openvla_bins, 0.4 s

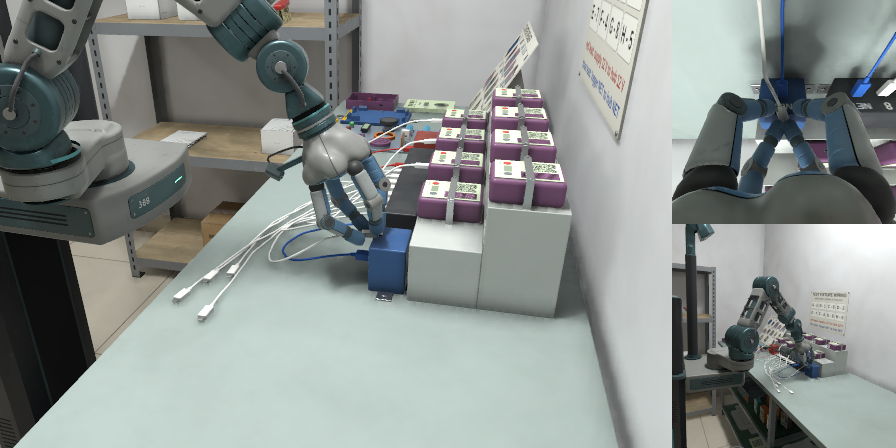R 52 0 878, 48 83 28, 77 -55 33, 18, tips 0 -28 158, 28 0 158, 0 9 157, -10 0 157. Base. Camera 1276, -1 -90 -44

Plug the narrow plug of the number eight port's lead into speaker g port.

127 128 128 123 135 113 6 128 128 128 128 128 128 128 128 128 128 128 128 128 128 128
